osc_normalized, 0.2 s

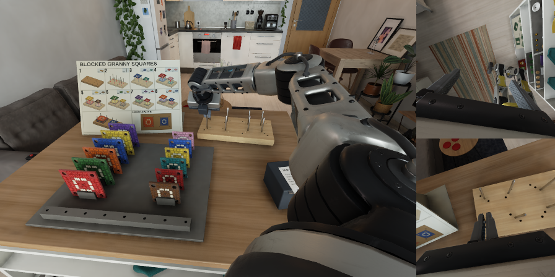R 512 -630 93, 26 -51 -82, -89 -46 0, 5. L 290 330 241, 0 0 -100, 0 -100 0, 110. Base. Head -53 34. Camera 93 -71 448, 49 -66 -56, -80 -60 0

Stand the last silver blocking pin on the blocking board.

[0.001, 0.000, -0.028, 0.009, -0.010, 0.001, 1.00, 0.000, 0.000, 0.000, 0.000, 0.000, 0.000, -1.00, 0.000, 0.000, 0.000, 0.000, 0.000]
